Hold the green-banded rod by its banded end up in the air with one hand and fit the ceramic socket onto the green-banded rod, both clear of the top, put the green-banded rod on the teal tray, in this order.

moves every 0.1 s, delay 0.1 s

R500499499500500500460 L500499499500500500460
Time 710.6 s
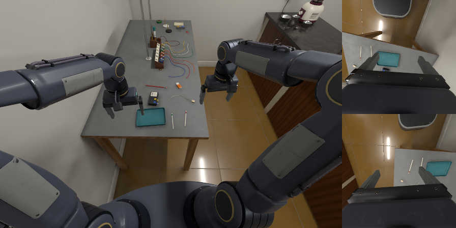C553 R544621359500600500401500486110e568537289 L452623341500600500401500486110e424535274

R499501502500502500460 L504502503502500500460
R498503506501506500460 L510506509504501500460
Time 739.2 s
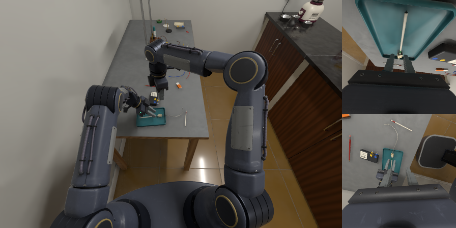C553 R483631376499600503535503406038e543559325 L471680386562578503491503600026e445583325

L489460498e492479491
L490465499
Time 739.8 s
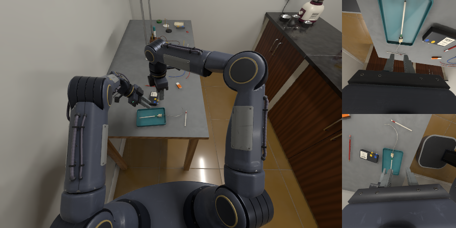C553 R483631376499600503535503406038e543559325 L466660386562578503491503600026e443571320

L500499499
hold
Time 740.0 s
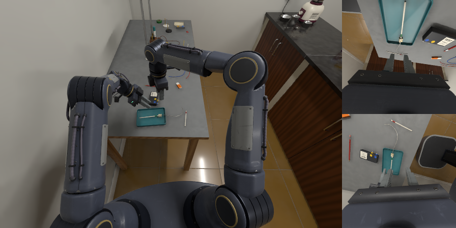C553 R483631376499600503535503406038e543559325 L466660386562578503491503600026e443571320

hold
hold
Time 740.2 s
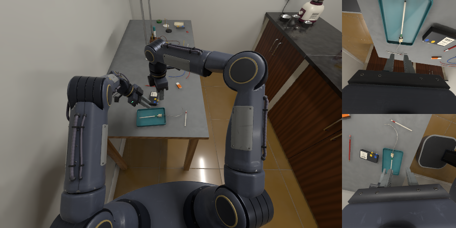C553 R483631376499600503535503406038e543559325 L466660386562578503491503600026e443571320

hold
hold
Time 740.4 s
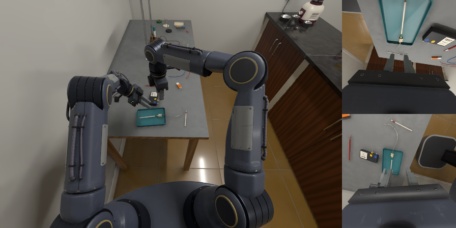C553 R483631376499600503535503406038e543559325 L466660386562578503491503600026e443571320

hold
hold
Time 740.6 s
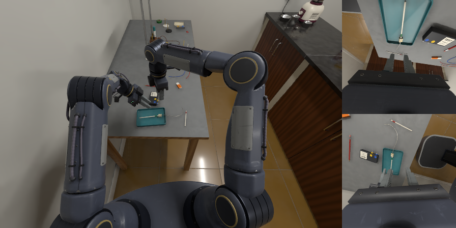C553 R483631376499600503535503406038e543559325 L466660386562578503491503600026e443571320

done
